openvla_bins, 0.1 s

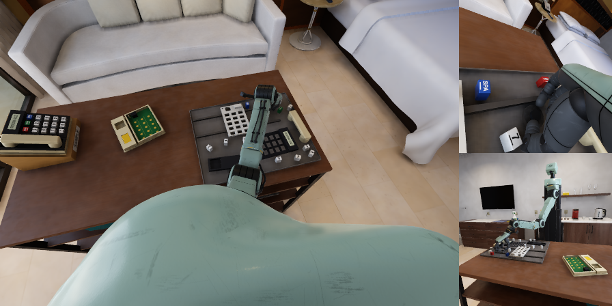R 183 -210 985, 2 48 88, 51 -76 40, 16, tips 23 31 128, 23 81 130, 8 53 89, -13 48 80. Base. Head -20 60. Camera 1567, 0 -49 -87

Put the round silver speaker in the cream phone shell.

128 128 128 128 128 128 30 128 130 129 128 126 128 128 128 128 128 128 128 128 128 128 128 128
